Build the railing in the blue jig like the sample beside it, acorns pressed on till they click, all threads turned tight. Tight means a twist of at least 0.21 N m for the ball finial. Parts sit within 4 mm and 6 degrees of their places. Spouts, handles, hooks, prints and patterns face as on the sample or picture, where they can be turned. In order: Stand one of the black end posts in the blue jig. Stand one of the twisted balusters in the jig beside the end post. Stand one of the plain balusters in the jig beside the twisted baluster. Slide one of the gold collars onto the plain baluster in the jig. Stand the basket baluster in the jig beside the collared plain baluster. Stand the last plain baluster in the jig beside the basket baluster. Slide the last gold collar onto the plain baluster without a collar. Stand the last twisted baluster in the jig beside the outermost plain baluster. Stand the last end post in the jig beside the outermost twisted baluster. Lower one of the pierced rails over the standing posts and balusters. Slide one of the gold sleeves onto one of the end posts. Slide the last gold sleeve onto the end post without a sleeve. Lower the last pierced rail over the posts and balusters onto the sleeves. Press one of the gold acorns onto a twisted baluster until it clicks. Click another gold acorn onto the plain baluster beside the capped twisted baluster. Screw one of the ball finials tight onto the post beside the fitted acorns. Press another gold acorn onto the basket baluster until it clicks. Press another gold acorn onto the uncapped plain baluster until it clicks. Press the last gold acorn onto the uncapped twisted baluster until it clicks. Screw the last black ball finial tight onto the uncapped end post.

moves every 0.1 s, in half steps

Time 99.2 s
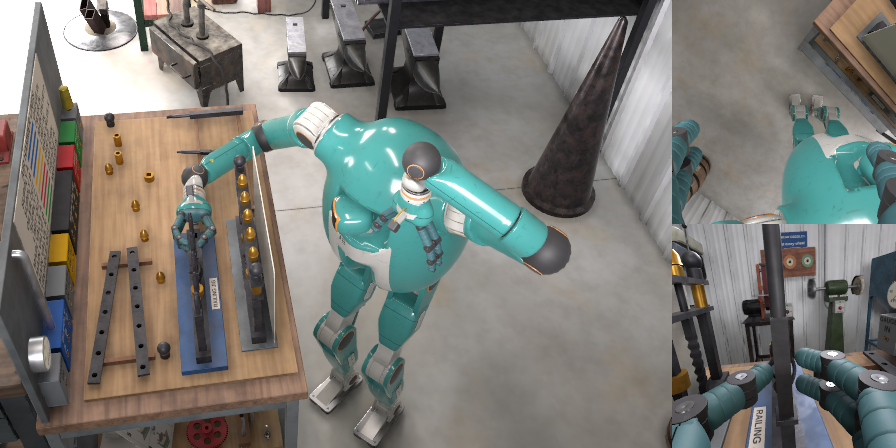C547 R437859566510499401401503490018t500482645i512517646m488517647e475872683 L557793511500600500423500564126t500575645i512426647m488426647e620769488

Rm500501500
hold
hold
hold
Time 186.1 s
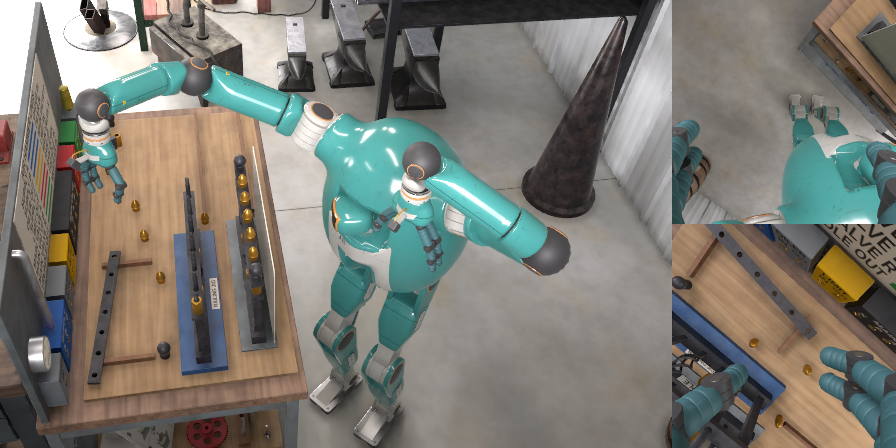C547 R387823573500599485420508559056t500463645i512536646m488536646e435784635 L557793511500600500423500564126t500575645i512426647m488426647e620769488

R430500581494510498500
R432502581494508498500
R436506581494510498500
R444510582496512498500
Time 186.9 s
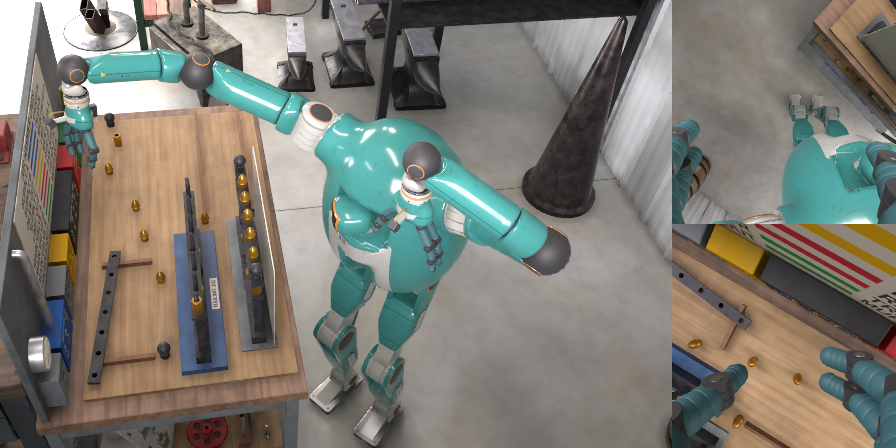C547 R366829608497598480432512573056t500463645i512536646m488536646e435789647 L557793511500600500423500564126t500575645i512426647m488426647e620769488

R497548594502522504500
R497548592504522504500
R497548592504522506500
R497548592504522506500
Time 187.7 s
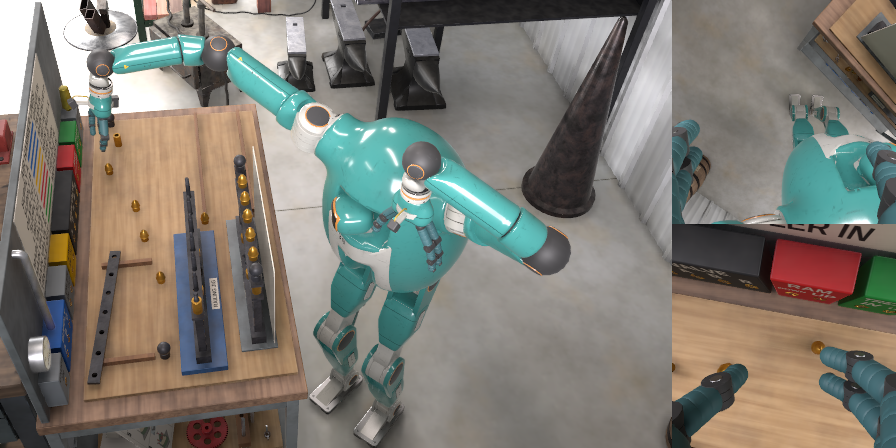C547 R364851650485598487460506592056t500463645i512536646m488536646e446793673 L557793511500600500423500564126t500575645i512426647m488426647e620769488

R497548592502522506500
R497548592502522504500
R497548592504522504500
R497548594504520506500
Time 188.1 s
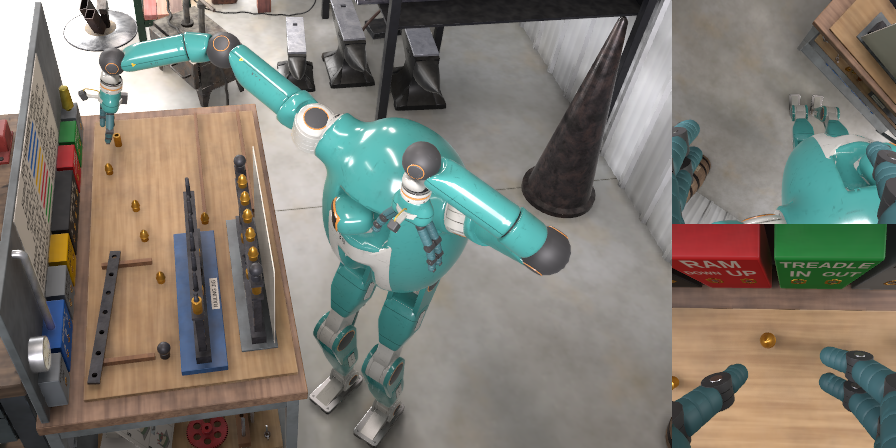C547 R363863673479597493478503598056t500463645i512536646m488536646e449794677 L557793511500600500423500564126t500575645i512426647m488426647e620769488

R497548592504520506500
R497548586504520504500
R497544570502518502500
R498538554502512502500
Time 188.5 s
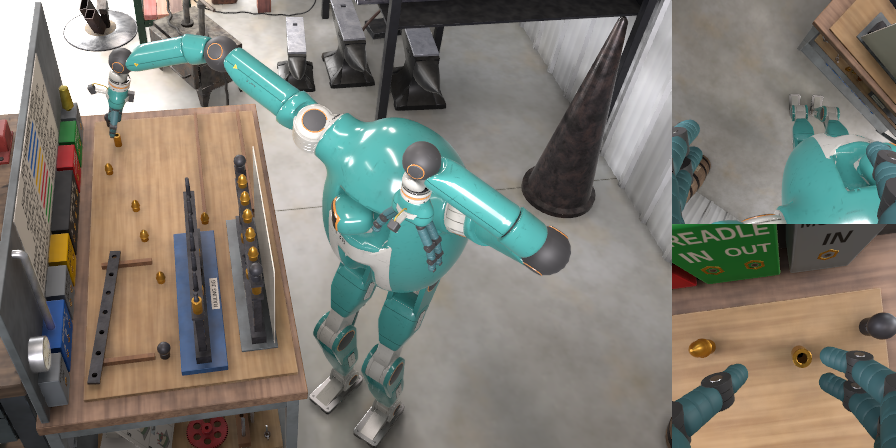C547 R363874690475597497492501600056t500463645i512536646m488536646e448796676 L557793511500600500423500564126t500575645i512426647m488426647e620769488

R498528532502508502500
R499518516
R500510506
hold
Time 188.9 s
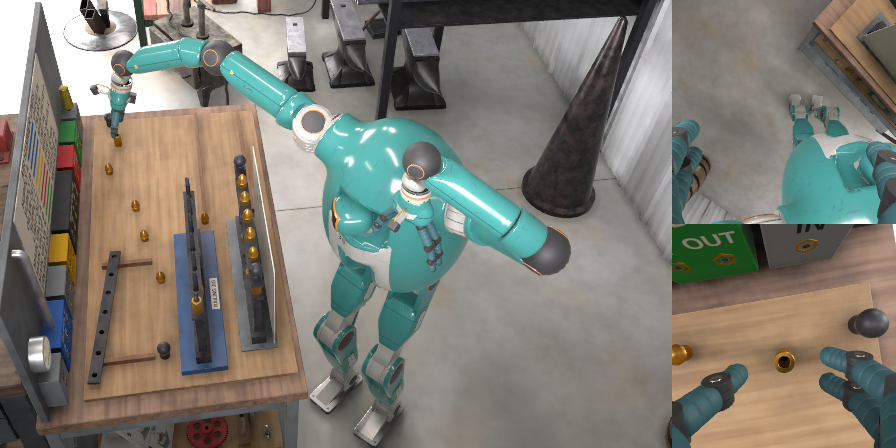C547 R362877694474597499495500600056t500463645i512536646m488536646e446798675 L557793511500600500423500564126t500575645i512426647m488426647e620769488

hold
hold
hold
R498522500t500504500i500496500m500496500
R498546500t500512500i500488500m500488500
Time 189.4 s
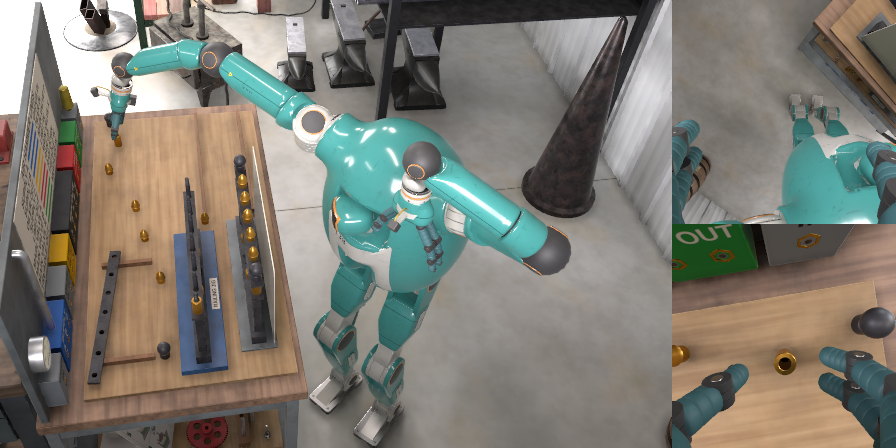C547 R362881694475597499495500600053t500464645i512534646m488534646e445799674 L558793511500600500423500564126t500575645i512426647m488426647e620769488

R498552500
R498544500t500511500i500489500m500488500
R500530502t500511500i500489500m500489500
R500516500t500511500i500489500m500489500
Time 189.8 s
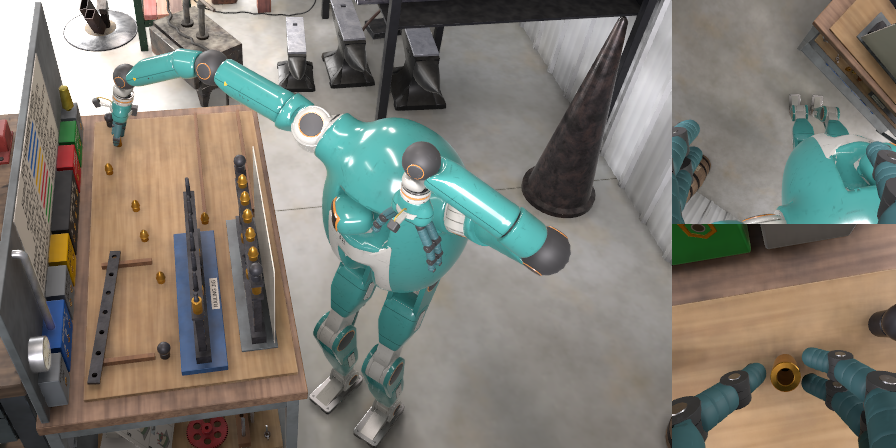C547 R362888694475597499495500600028t500477645i512522646m488521646e442803671 L557793511500600500423500564126t500575645i512426647m488426647e620769488

R500508500t500511500i500489500m500490500
R500502498t500510497i500492498m500492498
Rt500524487i500482492m500481491
Rt500536474i500471483m500469482
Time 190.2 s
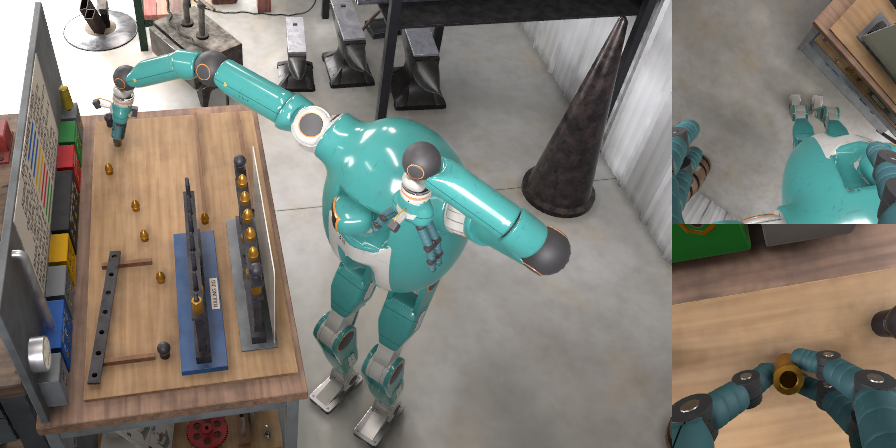C547 R362889694475597499495500600010t500487644i512513645m488514646e442804671 L557793511500600500423500564126t500575645i512426647m488426647e620769488

Rt500536473i500471483m500468481
Rt500537473i500468482m500466480
Rm500465479
R500498500i500467481
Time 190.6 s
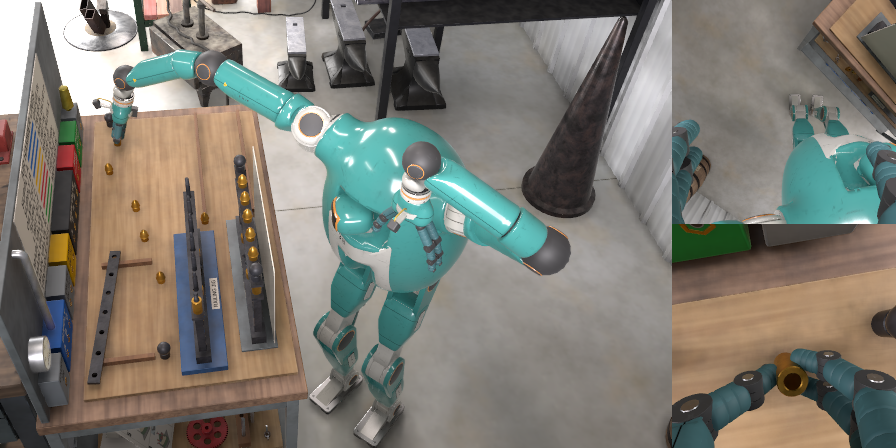C547 R362889694475597499495500600008t500489642i512513645m488514646e442804671 L557793511500600500423500564126t500575645i512426647m488426647e620769488

R500490502
R500478502
R502460500
R502448500
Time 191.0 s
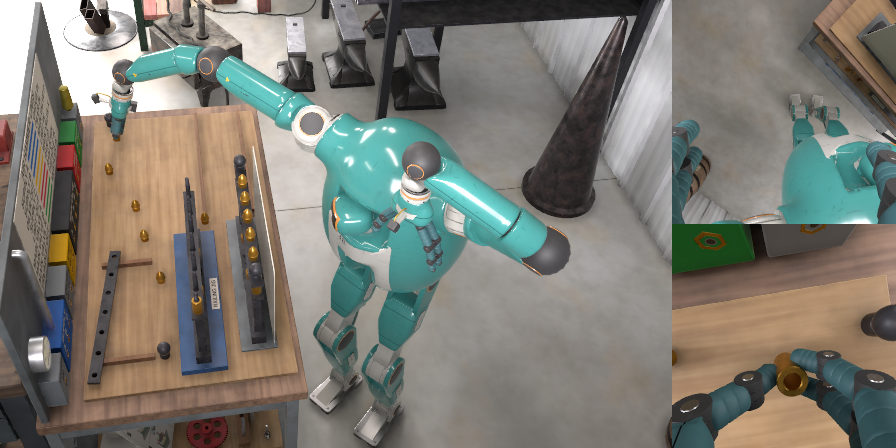C547 R362885694475597499495500600008t500489642i512513645m488514646e443801672 L557793511500600500423500564126t500575645i512426647m488426647e620769488

R500446502
R500454500
R500474500
R500492500
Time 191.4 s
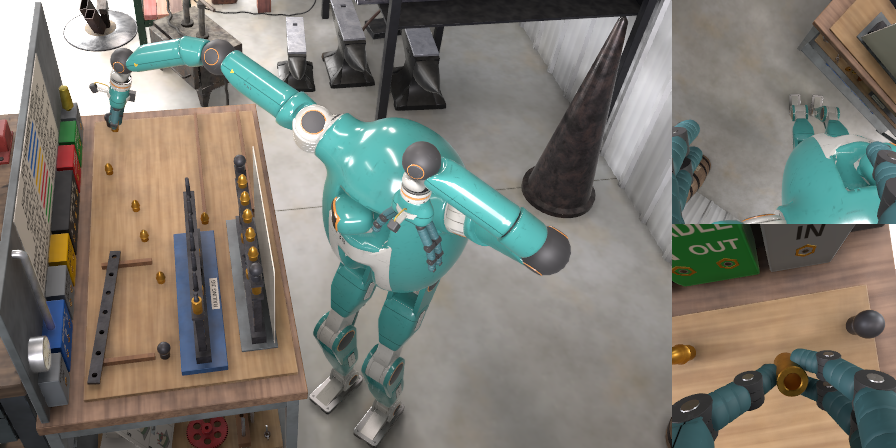C547 R362875694475597499495500600008t500489642i512513645m488514646e446798675 L557793511500600500423500564126t500575645i512426647m488426647e620769488

hold
Rt500535475
R502500498
R507496492500498500500
R513488481500494498500
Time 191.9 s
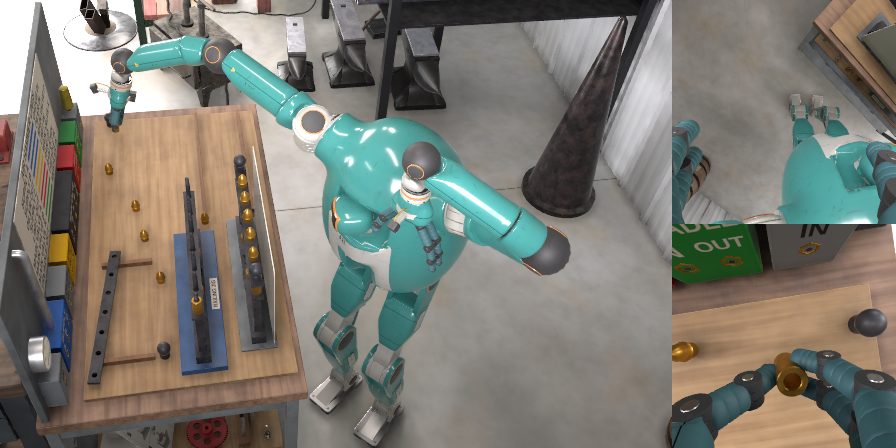C547 R363875693475597499494500600008t500489642i512513645m488514646e447797676 L557793511500600500423500564126t500575645i512426647m488426647e620769488

R525476464502488496500
R536468449504482494500
R545458433505478492500
R550452426505476490500t500535476m500464478
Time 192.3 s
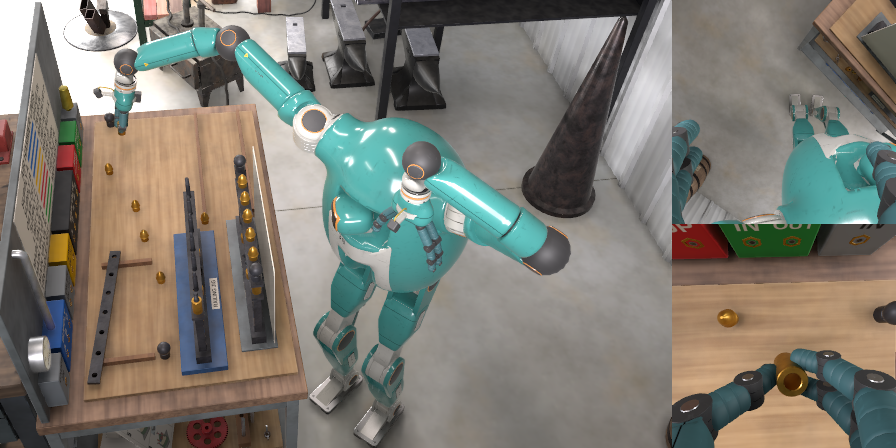C547 R372867680479598498479497598008t500489642i512513645m488514646e455792682 L557793511500600500423500564126t500575645i512426647m488426647e620769488

R552450424505474490500
R552452422505474490500
R554452422505474492500
R554452422504474494500
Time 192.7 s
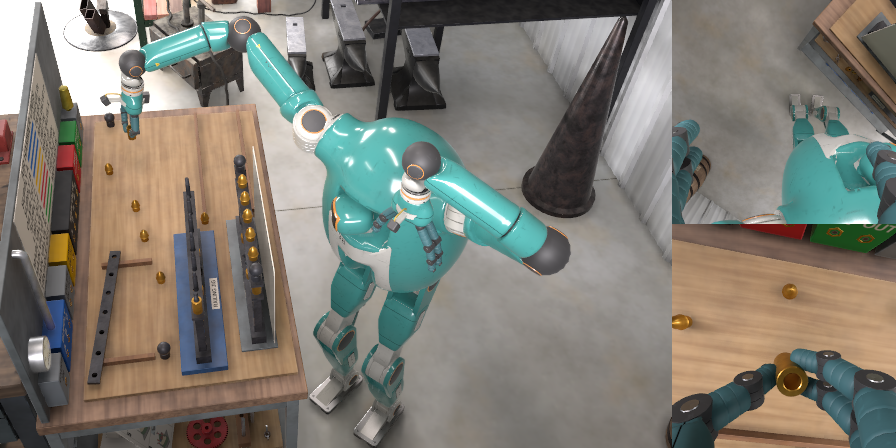C547 R382857665485599499462495592008t500489643i512513645m488514646e462787687 L557793511500600500423500564126t500575645i512426647m488426647e620769488

R556452422502474496500
R556454424500474498500
R558452422500474500500
R558452422502474500500
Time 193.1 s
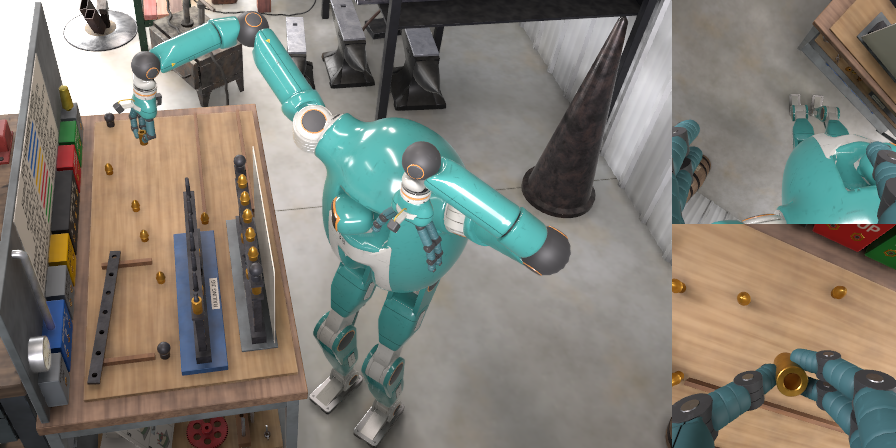C547 R397845646485599498443493582008t500489643i512513645m488514646e467784689 L557793511500600500423500564126t500575645i512426647m488426647e620769488

R558454424502476502500
R558454424500476502500
R558454424500474500500
R558452422500474500500
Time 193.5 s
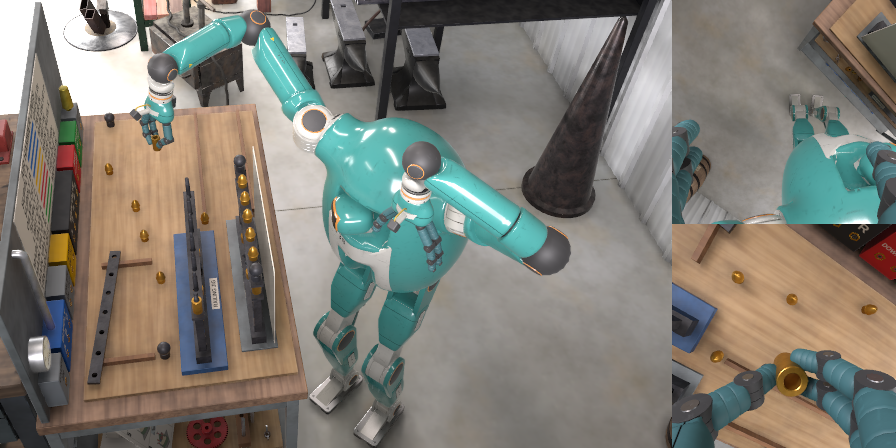C547 R410835630484599497428491569008t500489643i512513645m488514646e468783689 L557793511500600500423500564126t500575645i512426647m488426647e620769488

R558452422500474502500e477510488
R558452422500474502500
R558454422500474502500
R558454422500474502500
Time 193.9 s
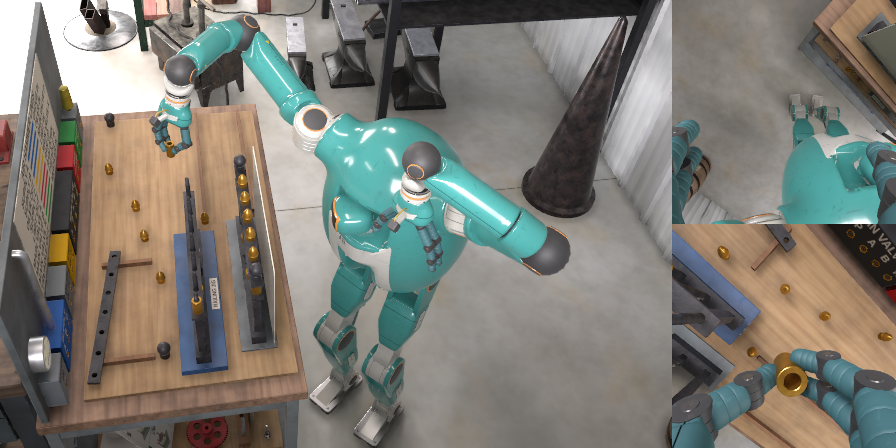C547 R422825613482598494416488553008t500489643i512513645m488514646e461785685 L557793511500600500423500564126t500575645i512426647m488426647e619769488

R556456424502476500500
R554460428502476500500
R544474443500480500500t500534477i500467480m500464477
R531488458500486500500
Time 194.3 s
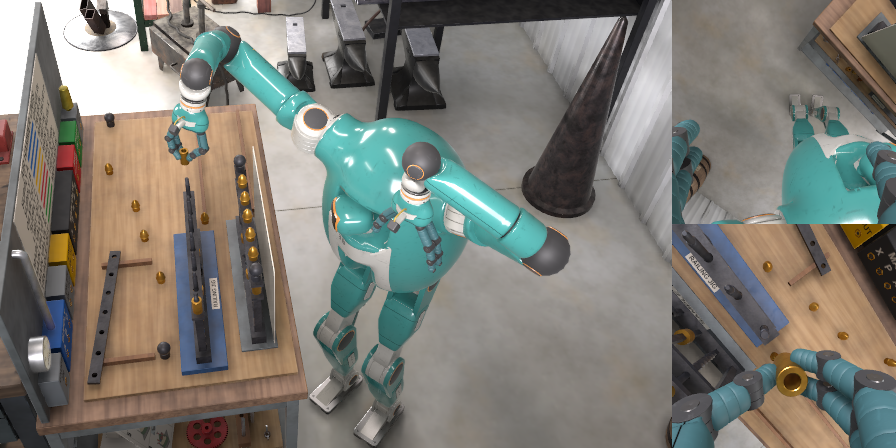C547 R433818599482598492409487539008t500489643i512513645m488514646e450787674 L557793510500600500423500564126t500575645i512426647m488426647e619769488

R518500477
R507508490500498500500
hold
hold
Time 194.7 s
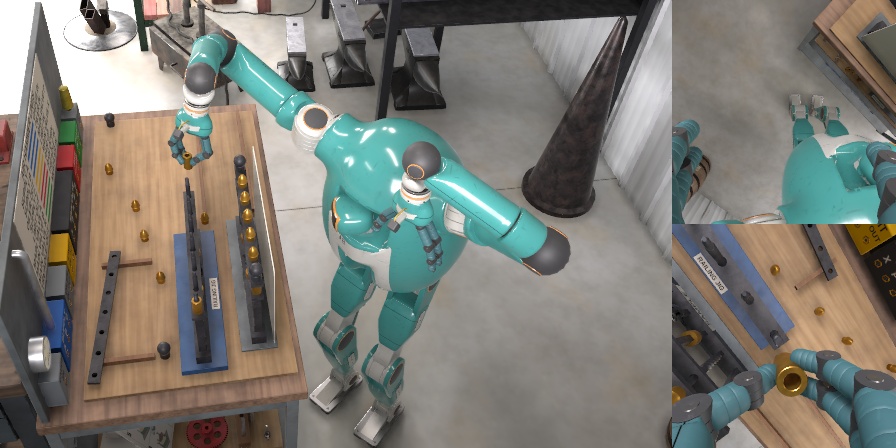C547 R435818597483598492408487537008t500489643i512513645m488514646e447788672 L557793511500600500423500564126t500575645i512426647m488426647e619769488

R500500500
hold
R500502498
R499508492
R495514486500500498500
R493516481
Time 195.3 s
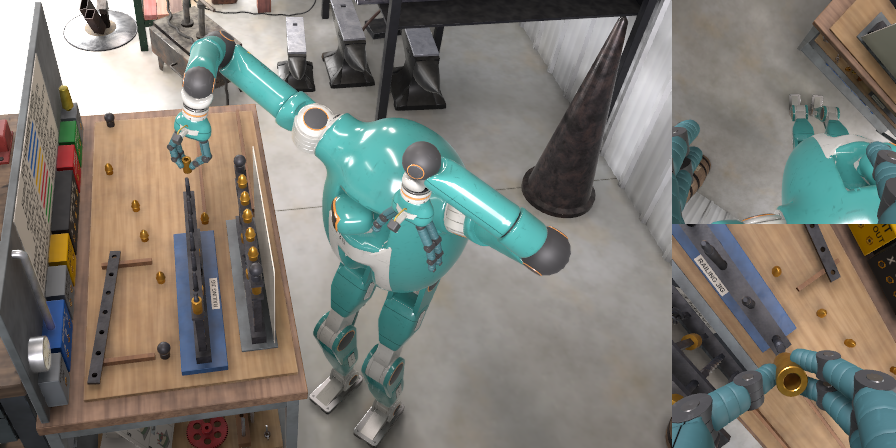C547 R434821595483598492408487537008t500489643i512513645m488514646e446788670 L557793511500600500423500564126t500575645i512426647m488426647e619769488

R495516482
R497514490t500534478m500463476
R500512496
R500512500
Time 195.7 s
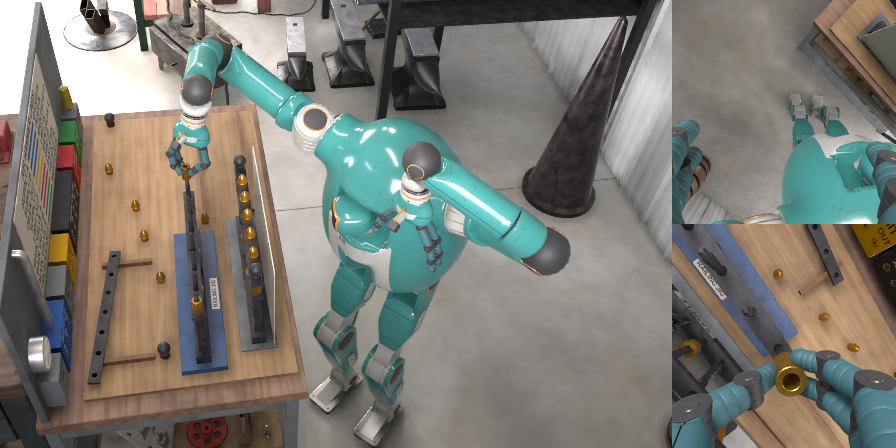C547 R434824593483598492408487537008t500488643i512513645m488513646e445789669 L557793511500600500423500564126t500575645i512426647m488426647e619769488

R500516500
R500522500
R500526500
R500534502
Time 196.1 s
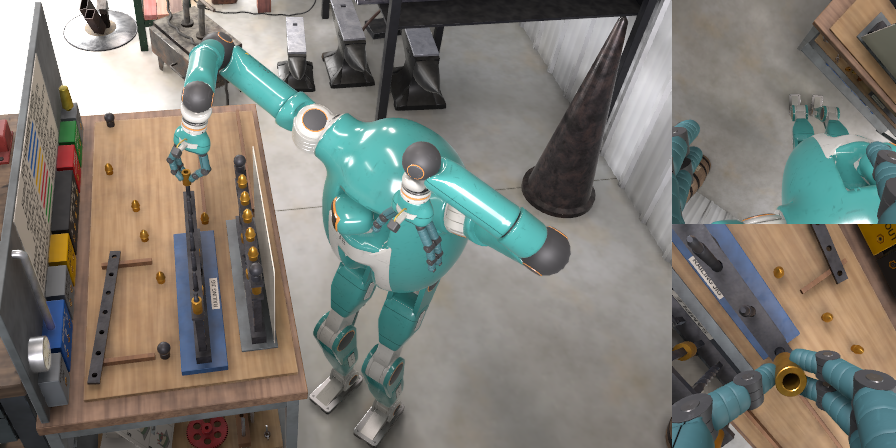C547 R434828593483598492408487537008t500488643i512513645m488513646e446789670 L557793511500600500423500564126t500575645i512426647m488426647e619769488

R500540500
R500542500
R500540500
R500532500
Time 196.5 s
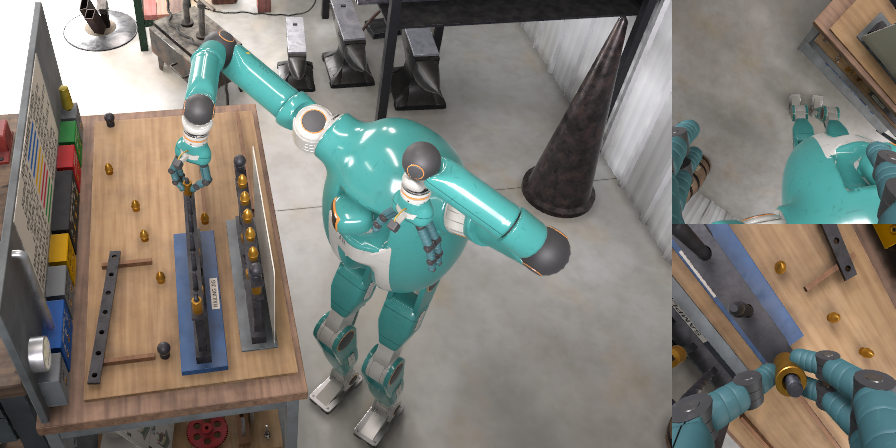C547 R434838593484598492408488537008t500488643i512513645m488513646e447789672 L557793511500600500423500564126t500575645i512426647m488426647e619769488

R500522500
R500512500
hold
hold
Rt500519491i500482492m500479490
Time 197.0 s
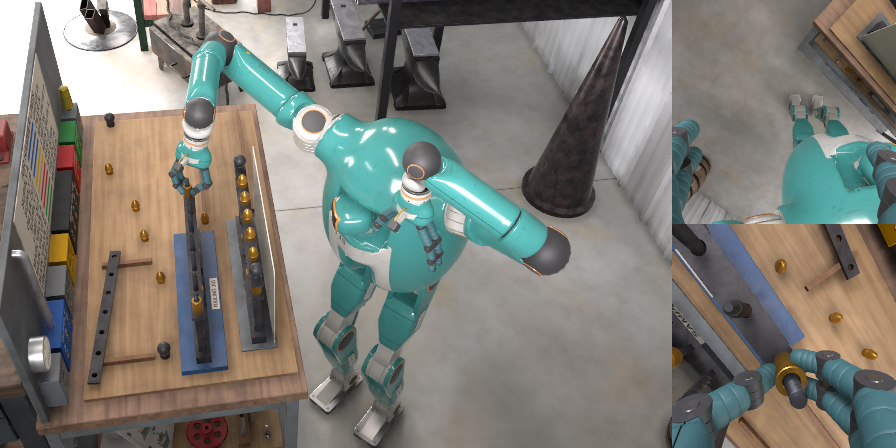C547 R434840593484598492408488537008t500488643i512513645m488513646e447789672 L557793511500600500423500564126t500575645i512426647m488426647e620769488

Rt500499500i500499500m500499500
Rt500499500i500501500m500501500
Rt500498500i500503500m500503500
Rt500498500
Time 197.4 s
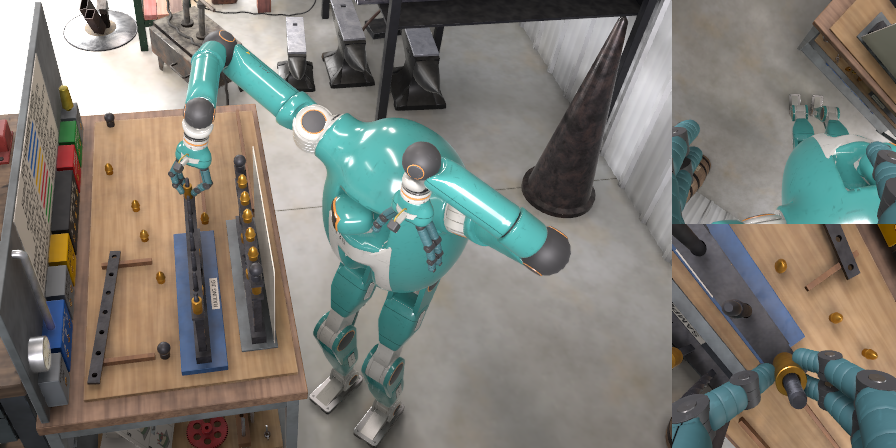C547 R434840593484598492408488537013t500485644i512515646m488516646e447789672 L557793511500600500423500564126t500575645i512426647m488426647e619769488

hold
Rm500501500
Ri500501500
Rt500501500
R500498500
hold
Ri500499500
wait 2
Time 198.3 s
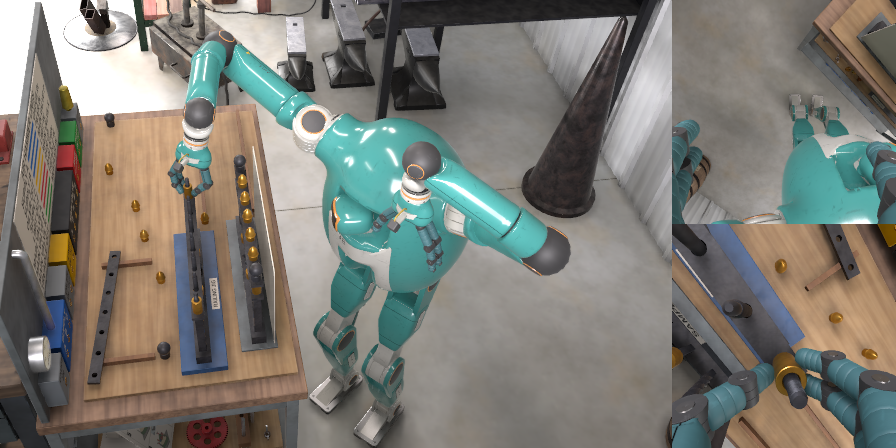C547 R434840593484598492408488537016t500484644i512517646m488518646e447789672 L557793511500600500423500564126t500575645i512426647m488426647e619769488

R500494500t500491501i500508500m500508500
R500486500t500480501i500518500m500517500
R500474500t500477501i500521500m500520500
R500464500i500516501m500515500
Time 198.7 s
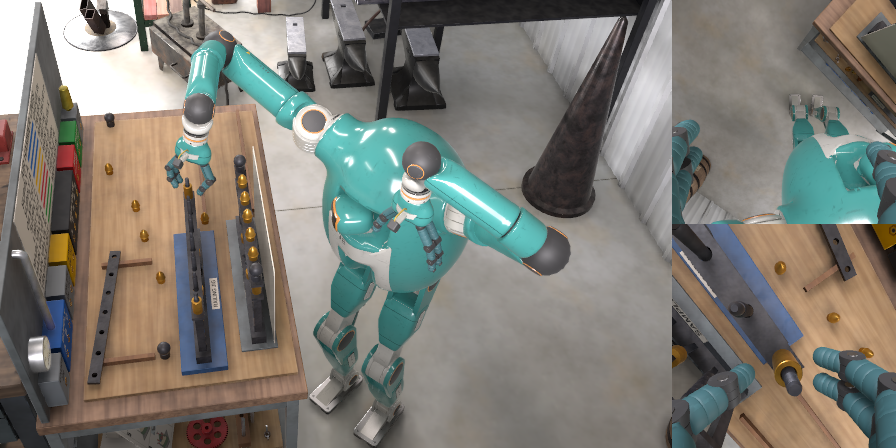C547 R434836593484598492408488537051t500465645i512533646m488534646e447789672 L557793511500600500423500564126t500575645i512426647m488426647e619769488

R500454500
R500450500500500498500m500504500
R500452500
R500460500
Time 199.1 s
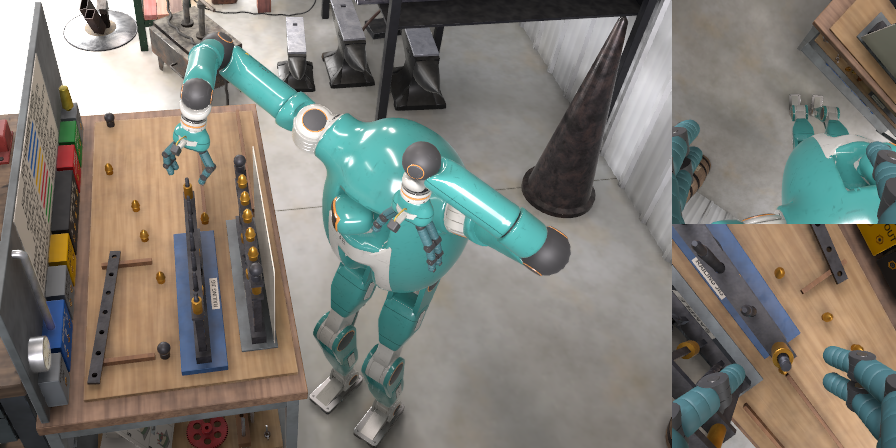C547 R434825593484598492408488537062t500460645i512539647m488539646e446789670 L557793511500600500423500564126t500575645i512426647m488426647e619769488

R500472500
R500482500
hold
R500498500
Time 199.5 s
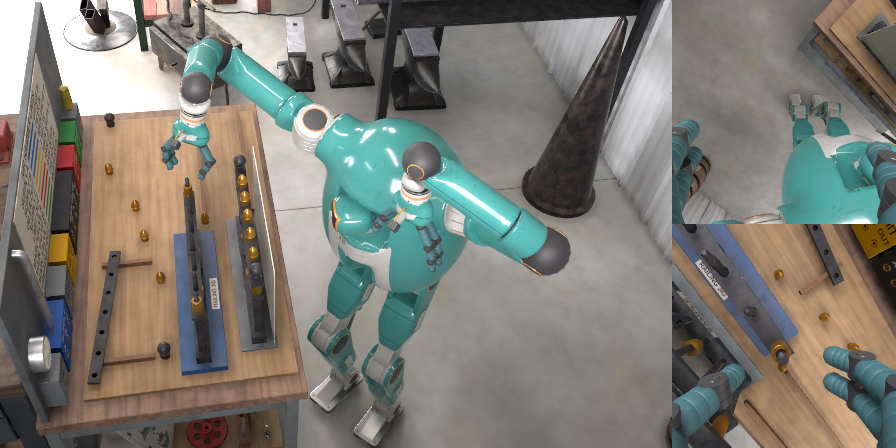C547 R434822593484598492408488537062t500460645i512539647m488539646e445789668 L557793511500600500423500564126t500575645i512426647m488426647e619769488

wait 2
B502501501
B506506505
B513513510
B520520516
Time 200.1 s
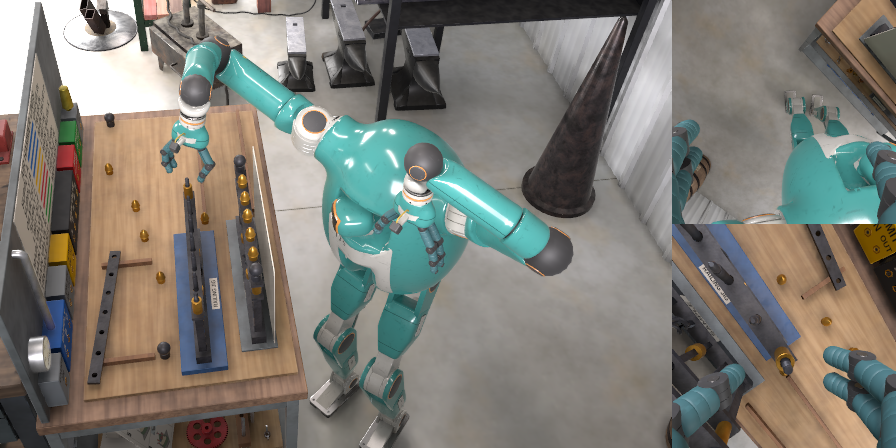C547 R434822589484598491407488536062t500460645i512539647m488539646e444789663 L559793508500600500422500562126t500575645i512426647m488426647e621769485

B526525520
B530530524
B533533526
B534534527
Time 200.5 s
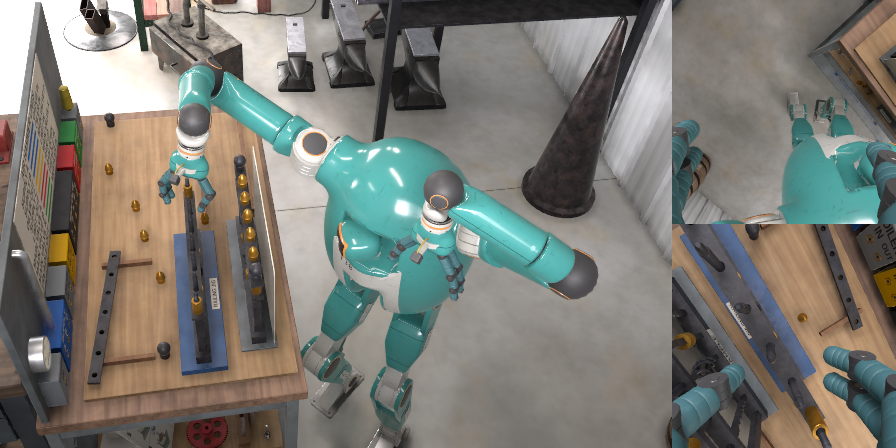C547 R437822561485598491405488529062t500460645i512539647m488539646e441789637 L567793489500600500418500557126t500575645i512426647m488426647e631769472

B534534528
B533534527
B530531524
B527527521
